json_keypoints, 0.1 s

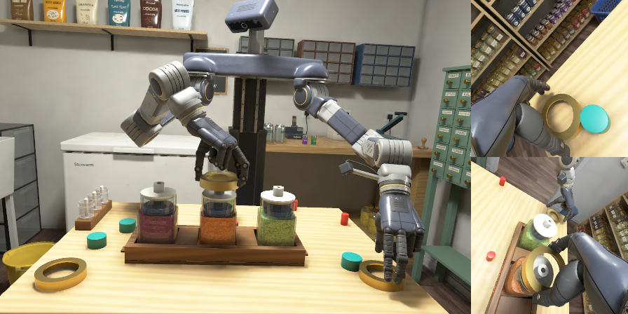R 580 -124 1000, -1 0 -100, 26 96 -1, 82, tips 15 1 125, 24 100 126, 6 97 125, -10 42 56, -22 42 51. L 687 226 863, 0 0 -100, -97 25 0, 96, tips 15 12 123, 24 -106 124, 6 -106 125, -10 -40 66, -21 -40 59. Base. Camera 1277 -132 1187, -98 6 -19, 5 100 5
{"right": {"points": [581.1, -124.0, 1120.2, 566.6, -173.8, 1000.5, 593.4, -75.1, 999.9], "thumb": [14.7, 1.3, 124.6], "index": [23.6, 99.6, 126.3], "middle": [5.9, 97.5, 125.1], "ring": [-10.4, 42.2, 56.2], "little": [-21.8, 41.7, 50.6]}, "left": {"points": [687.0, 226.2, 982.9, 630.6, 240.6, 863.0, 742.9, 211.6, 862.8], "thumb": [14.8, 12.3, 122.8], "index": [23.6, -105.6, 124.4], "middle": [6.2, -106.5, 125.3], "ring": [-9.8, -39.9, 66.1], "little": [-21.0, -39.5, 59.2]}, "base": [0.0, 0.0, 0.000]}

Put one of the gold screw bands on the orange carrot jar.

{"right": {"points": [581.2, -124.0, 1104.5, 568.8, -166.6, 984.8, 591.7, -82.2, 984.3], "thumb": [16.2, 34.4, 122.3], "index": [22.4, 86.2, 128.8], "middle": [6.1, 77.5, 123.4], "ring": [-10.6, 42.4, 56.0], "little": [-21.4, 41.7, 50.5]}, "left": {"points": [687.1, 226.1, 982.8, 630.7, 240.6, 862.9, 743.1, 211.6, 862.7], "thumb": [14.8, 12.4, 122.8], "index": [23.6, -105.5, 124.4], "middle": [6.1, -106.3, 124.9], "ring": [-9.9, -39.9, 66.0], "little": [-20.7, -39.5, 59.3]}}
